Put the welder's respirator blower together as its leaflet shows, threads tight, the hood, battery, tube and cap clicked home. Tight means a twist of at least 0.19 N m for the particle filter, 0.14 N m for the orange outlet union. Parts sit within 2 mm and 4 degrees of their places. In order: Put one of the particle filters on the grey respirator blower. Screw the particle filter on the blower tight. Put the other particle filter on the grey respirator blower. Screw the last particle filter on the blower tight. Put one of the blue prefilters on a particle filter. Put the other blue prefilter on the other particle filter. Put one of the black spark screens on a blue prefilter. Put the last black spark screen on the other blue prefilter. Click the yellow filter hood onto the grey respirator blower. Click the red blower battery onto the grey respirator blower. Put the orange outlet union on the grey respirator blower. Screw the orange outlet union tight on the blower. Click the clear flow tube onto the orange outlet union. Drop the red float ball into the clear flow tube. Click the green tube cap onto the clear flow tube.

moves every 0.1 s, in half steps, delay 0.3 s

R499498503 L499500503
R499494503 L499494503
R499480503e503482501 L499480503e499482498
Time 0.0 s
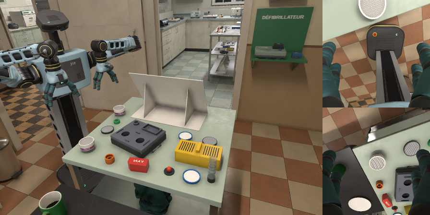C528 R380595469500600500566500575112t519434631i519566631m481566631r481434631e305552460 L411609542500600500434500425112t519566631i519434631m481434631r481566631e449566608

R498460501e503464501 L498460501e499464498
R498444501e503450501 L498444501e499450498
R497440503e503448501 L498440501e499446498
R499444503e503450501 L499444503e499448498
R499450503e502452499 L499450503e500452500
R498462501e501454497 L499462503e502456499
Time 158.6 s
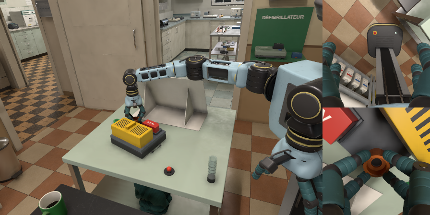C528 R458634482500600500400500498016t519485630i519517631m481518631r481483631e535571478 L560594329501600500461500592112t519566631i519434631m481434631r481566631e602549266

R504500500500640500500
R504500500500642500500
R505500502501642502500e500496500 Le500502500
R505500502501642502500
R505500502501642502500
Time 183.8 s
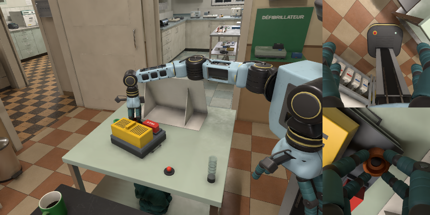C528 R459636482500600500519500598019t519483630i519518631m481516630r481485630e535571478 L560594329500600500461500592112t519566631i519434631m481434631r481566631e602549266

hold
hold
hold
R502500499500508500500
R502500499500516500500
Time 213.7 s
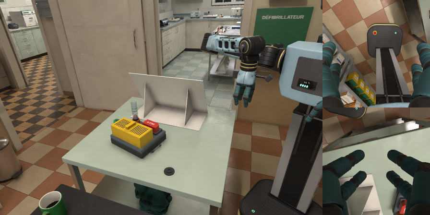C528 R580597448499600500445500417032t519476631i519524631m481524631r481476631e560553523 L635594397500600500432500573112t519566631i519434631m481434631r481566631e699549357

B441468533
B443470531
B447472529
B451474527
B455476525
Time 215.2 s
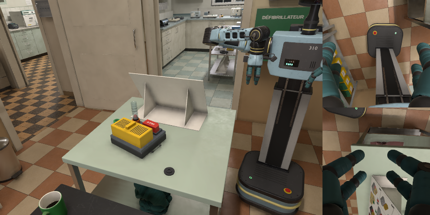C528 R607597498499600500468500405032t519476631i519524631m481524631r481476631e569553563 L673594463500600500415500553112t519566631i519434631m481434631r481566631e744549436

B496484508
B495478511
B494473513
B492467516
B491462518
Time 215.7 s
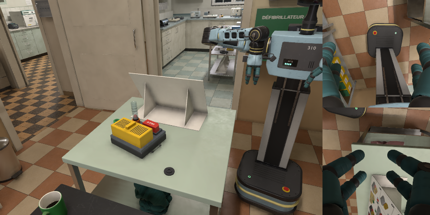C528 R606597499499600501469500405032t519476631i519524631m481524631r481476631e566553564 L672595465500600501415500552112t519566631i519434631m481434631r481566631e743549440

B491457521
B490453523
B489449525
B488445527
B487441528
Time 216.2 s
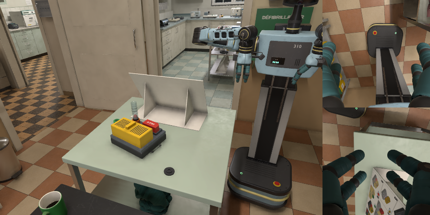C528 R594597508499600500476500403032t519476631i519524631m481524631r481476631e548553570 L663594479500600500411500546112t519566631i519434631m481434631r481566631e734549460

B486438530
B486435531
B486433532
B486432533
B485431534
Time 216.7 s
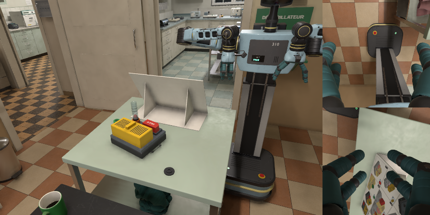C528 R578597518499600500485500401032t519476631i519524631m481524631r481476631e528553575 L649594495500600500407500538112t519566631i519434631m481434631r481566631e723549481

B485430534
B485429534
B485429534
B485430534
B486432533
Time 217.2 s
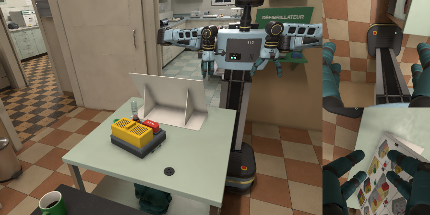C528 R555597529499600500497500400032t519476631i519524631m481524631r481476631e499553580 L628594515500600500404500526112t519566631i519434631m481434631r481566631e704549510

B486434532
B486436531
B486438530
B487441529
B488445527
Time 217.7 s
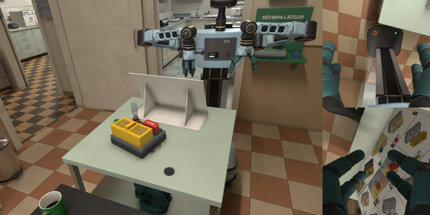C528 R530597537499600500510500400032t519476631i519524631m481524631r481476631e469553580 L604594532500600500401500514112t519566631i519434631m481434631r481566631e680549537

B489449525
B490453523
B491457521
B491462518
B492467516
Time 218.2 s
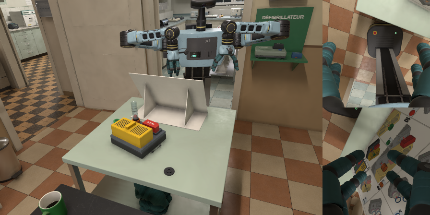C528 R507597542500600500521500402032t519476631i519524631m481524631r481476631e440553578 L582594545500600500400500503112t519566631i519434631m481434631r481566631e655549559

B494473513
B495479511
B496484508
B498490505
B499495502
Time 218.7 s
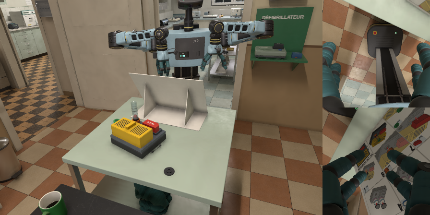C528 R495597544500600500526500403032t519476631i519524631m481524631r481476631e428553576 L570594551500600500400500497112t519566631i519434631m481434631r481566631e644549568

hold
hold
hold
hold
hold
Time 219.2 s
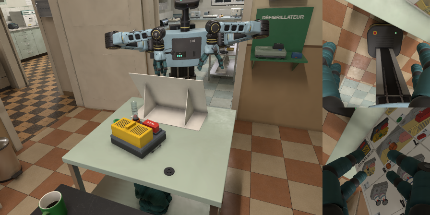C528 R492597543499600500528500404032t519476631i519524631m481524631r481476631e424553575 L567594552500600501400500496112t519566631i519434631m481434631r481566631e640549571

R499486503
R499470503
R491450508500502500500
R479438518500506500500
R458442529500512500500
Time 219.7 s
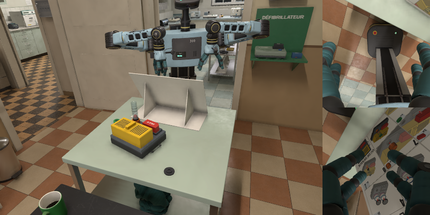C528 R492595544500600500528500404032t519476631i519524631m481524631r481476631e424553575 L567594552500600500400500496112t519566631i519434631m481434631r481566631e640549571

R441456539500516500500
R429476546501520502500
R422492551501522502500
R420502552501522502500
R420506552501522502500
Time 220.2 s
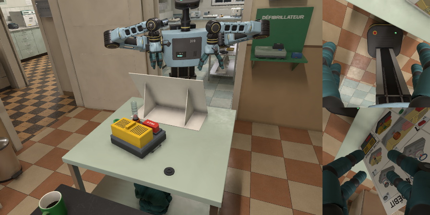C528 R485585548500600499521499402032t519476631i519524631m481524631r481476631e421552580 L567594552500600501400500496112t519566631i519434631m481434631r481566631e640549571

R420508552503522501500
R424508551503522501500
R440508542501518502500
R456506530501512502500
R472504521501508502500
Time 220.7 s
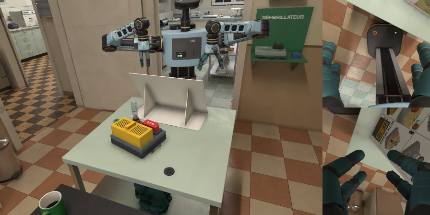C528 R467586559500600499504499400032t519476631i519524631m481524631r481476631e411563601 L567594552500600501400500496112t519566631i519434631m481434631r481566631e640549571

R479504516502506499500e497508532 Le500502500
R479502516501506502500e498496536 Le500500500
R477502517501506502500e500492539
R477500517501508502500e502490539
R461502521501512502500
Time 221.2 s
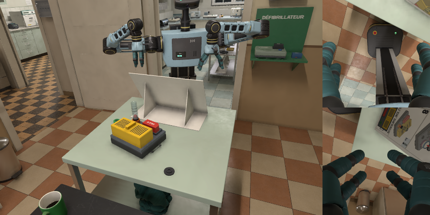C528 R460587564501600500497500400032t519476631i519524631m481524631r481476631e410567610 L567594552500600501400500496112t519566631i519434631m481434631r481566631e640549571

R442506527500518500500
R422510527500526500500e515490605
R414512522500530500500e521478609
R411514506499536503500e524464585
R414514487499538503500e522454556
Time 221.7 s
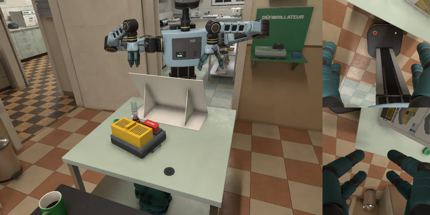C528 R452588567500600500489500401032t519476631i519524631m481524631r481476631e410566620 L567594552500600501400500496112t519566631i519434631m481434631r481566631e640548571

R425514463499538503500e513450516
R436514443499538503500e504452483
R450514426499534503500e492468451
R462514418499532503500e482496429
R475512413498528501500e480516413
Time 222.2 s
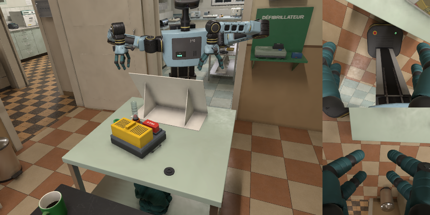C528 R434591565500600500464500407032t519476631i519524631m481524631r481476631e414559636 L567594552500600500400500496112t519566631i519434631m481434631r481566631e640549571

R482510409496526502500
R490510406496524502500
R493510405496524502500
R496510406498522501500
R498510405498522501500
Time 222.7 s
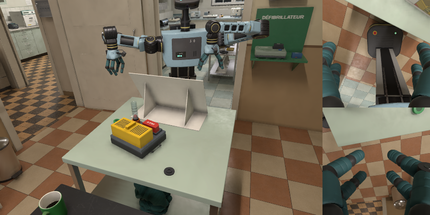C528 R427594548500600501445501416032t519476631i519524631m481524631r481476631e411558622 L567594552500600500400500496112t519566631i519434631m481434631r481566631e640549571

R498510405498522501500e516558391
R498510405499522503500e525546397
R498516409499522503500e529528407
R499526413497520503500e532524414
R499542422497518503500
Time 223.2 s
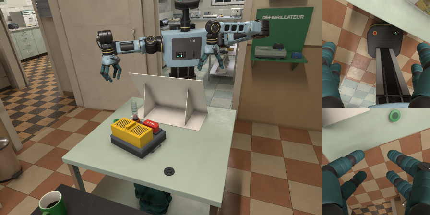C528 R424596526501600501431501427032t519476631i519524631m481524631r481476631e412572595 L567594552500600500400500496112t519566631i519434631m481434631r481566631e640548571

R500560435496514502500
R500574454498510501500
R502584471496506502500
R503590486
R505594496
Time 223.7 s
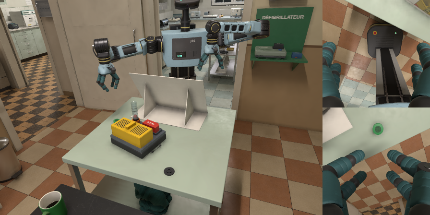C528 R423606511500600501423501436032t519476631i519524631m481524631r481476631e417577583 L567594552500600500400500496112t519566631i519434631m481434631r481566631e640549571

R504594500
R504594500
R503590501500500500500
R503586501
R503572503
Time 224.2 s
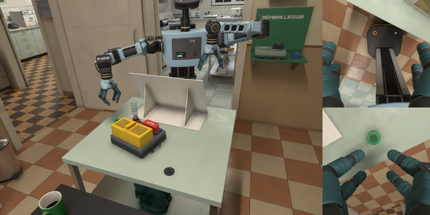C528 R423625509499600500422499437032t519476631i519524631m481524631r481476631e417581585 L567594552500600500400500496112t519566631i519434631m481434631r481566631e640549571

R502554504
R502532504
hold
hold
hold
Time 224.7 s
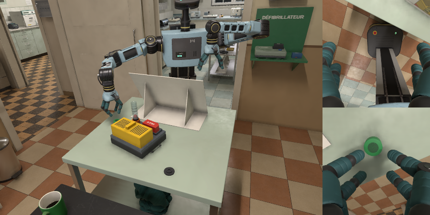C528 R423639509499600500422500437032t519476631i519524631m481524631r481476631e418585585 L567594552500600500400500496112t519566631i519434631m481434631r481566631e640549571

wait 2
R506506499
R512516497
R517532495499498498500
R519542494
R515544495
R509540500
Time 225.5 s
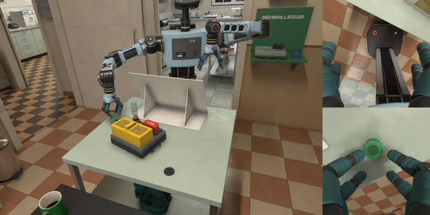C528 R424642508499600500422500437032t519476631i519524631m481524631r481476631e418586585 L567594552500600500400500496112t519566631i519434631m481434631r481566631e640549571

R503532503
R501524502
R501514502
hold
hold
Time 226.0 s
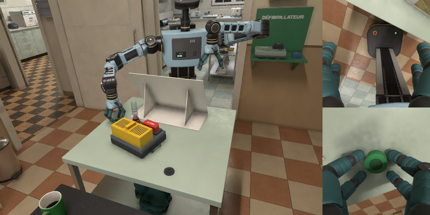C528 R426651508500600500423500437032t519476631i519524631m481524631r481476631e419589584 L567594552500600500400500496112t519566631i519434631m481434631r481566631e640549571

hold
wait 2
Rt500506500i500496500m500496500r500505500
hold
Rt500506499i500496500m500496500
Rt500506499i500496500m500496500r500504500
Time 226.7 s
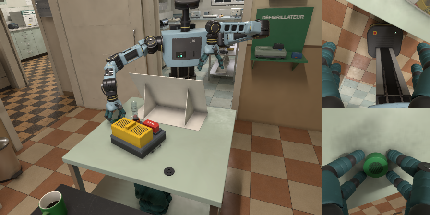C528 R426652507500600500423500437030t519477631i519523631m481523631r481477631e420590584 L567594552500600500400500496112t519566631i519434631m481434631r481566631e640549571

Rt500505500i500496500m500496500r500504500
Ri500496500m500496500r500504500
Rt500498500i500499500m500501500r500505500
Rt500503498i500495498m500495498r500505498
Rt500510496i500487495m500486495r500513495
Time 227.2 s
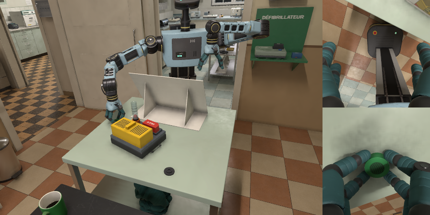C528 R426652507500600500423500437017t519485631i519518631m481519631r481483631e420590584 L567594552500600500400500496112t519566631i519434631m481434631r481566631e640549571

Rt500515494i500479491m500478491r500520491
R503496503i500479491m500478491r500520491
R503480503r500520490
R502456504
R501422502e493472499
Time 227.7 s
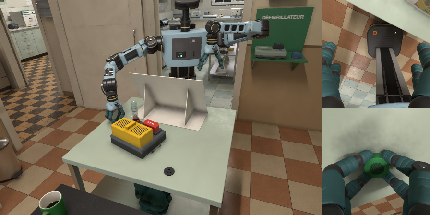C528 R426652507500600500423500437010t520489629i519514630m481517630r481485631e420590584 L567594552500600500400500496112t519566631i519434631m481434631r481566631e640549571

R503394501
R504372500
R508362499500498500500
R523362488500490500500
R541368474500482500500
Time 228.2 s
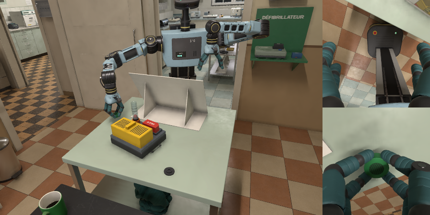C528 R426639507500600499423500437008t520490629i519514630m481516630r481485630e418586584 L567594552500600500400500496112t519566631i519434631m481434631r481566631e640548571

R565386454501470502500
R586404436503462501500e562472407
R601422426501456502500e570454404
R606434423501452502500e579448407
R604444424499452503500e587450414
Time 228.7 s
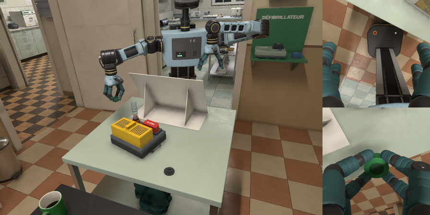C528 R435611501500600499433500426008t520490629i519514630m481516630r481485630e424580573 L567594552500600500400500496112t519566631i519434631m481434631r481566631e640548571

R596456430499456503500e591458423
R576480445498466501500
R552502464498476501500
R527510482
hold
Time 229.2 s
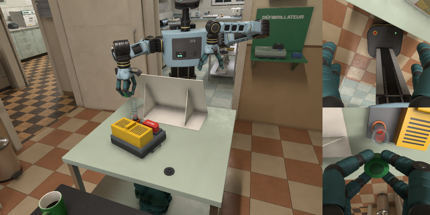C528 R453601486500600501457500410008t520490629i519514630m481516630r481485630e437572559 L567594552500600500400500496112t519566631i519434631m481434631r481566631e640548571

hold
hold
hold
R503508503
R503518503500498500500
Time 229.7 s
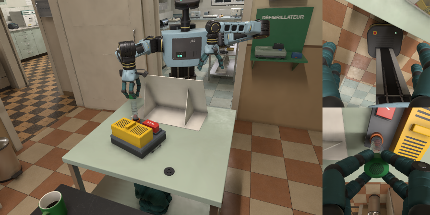C528 R458602483499600500464500407008t520490629i519514630m481516630r481485630e444570554 L567594552500600500400500496112t519566631i519434631m481434631r481566631e640548571

R503528501
R503532501501498502500
R501532502
R501530502
R501526502
R501524502
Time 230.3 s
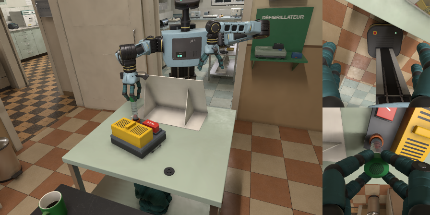C528 R459606482499600500465500406008t520490629i519514630m481516630r481485630e443572555 L567594552500600500400500496112t519566631i519434631m481434631r481566631e640548571

R502522504
R502518504
R499518503
hold
R501512502
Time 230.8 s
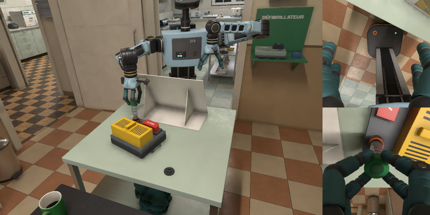C528 R459611482499600500465500406008t520490629i519514630m481516630r481485630e443575555 L567594552500600500400500496112t519566631i519434631m481434631r481566631e640548571

R501508502
R501502502
R501498502
R501494502
R501492502
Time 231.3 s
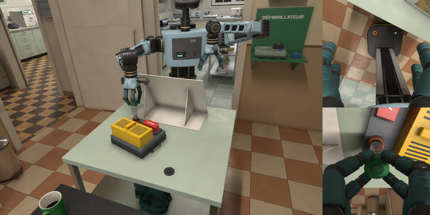C528 R459612482498600500465499406008t520490629i519514630m481516630r481486630e443575555 L567594552500600500400500496112t519566631i519434631m481434631r481566631e640549571

hold
hold
Ri500482492m500480491r500520491
Rt499505498i500488495m500486494r500514494
Rt499495501i500500499m500498499r500502499
Rt499489502i500508501m500506501r500493501
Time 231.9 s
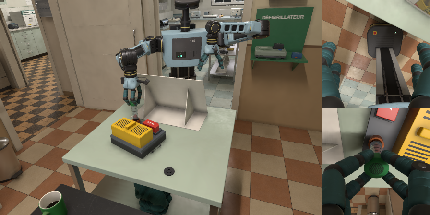C528 R459611482499600500465500406009t520489629i519514630m481516630r481485630e443575555 L567594552500600501400500496112t519566631i519434631m481434631r481566631e640548571

Rt499489502i500509502m500507501r500492501
Rt499490501i500509501m500507500r500493500
Rt499496500i500505500m500504500r500496500
Ri500501500m500501500r500499500
R501496502t500501500
R502480504r500501500
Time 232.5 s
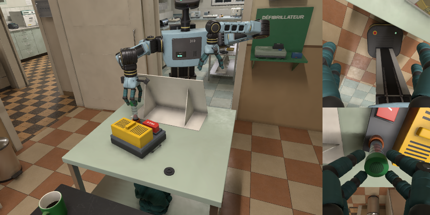C528 R459611482499600500465500406031t519476631i519523631m481523631r481477631e443574555 L567594552500600500400500496112t519566631i519434631m481434631r481566631e640548571

R507460506
R527438508
R554424509e530462483 Le499502498
R590432511e536456482
R617452512e543456479
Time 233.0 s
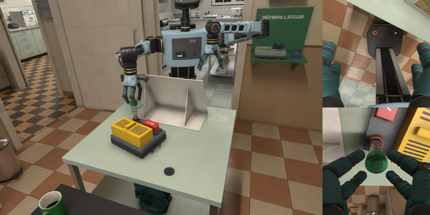C528 R459607482499600500465500406031t519477631i519523631m481523631r481477631e443573555 L567594552500600501400500496112t519566631i519434631m481434631r481566631e640548571

R628474514e548468479
R624486514
R600494513
R572498510e534484487
R543498508
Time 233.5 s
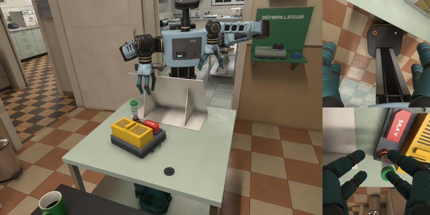C528 R479596484498600500465499406031t519477631i519523631m481523631r481477631e450566551 L567594552500600500400500496112t519566631i519434631m481434631r481566631e640549571

hold
hold
hold
hold
hold
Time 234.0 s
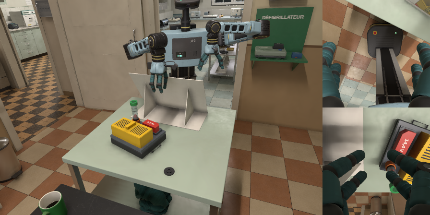C528 R491596485498600500465500406031t519477631i519523631m481523631r481477631e456563549 L567594552500600500400500496112t519566631i519434631m481434631r481566631e640549571

hold
R497500503
hold
hold
hold
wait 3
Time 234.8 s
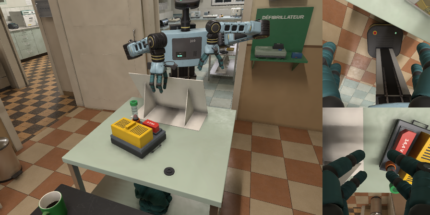C528 R491596485499600500465500406031t519477631i519523631m481523631r481477631e456563549 L567594552500600500400500496112t519566631i519434631m481434631r481566631e640549571

hold
hold
hold
hold
hold
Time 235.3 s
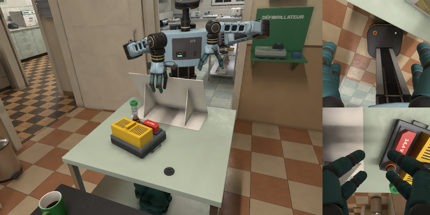C528 R491596485499600500465500406031t519477631i519523631m481523631r481477631e456563549 L567594552500600500400500496112t519566631i519434631m481434631r481566631e640549571

done
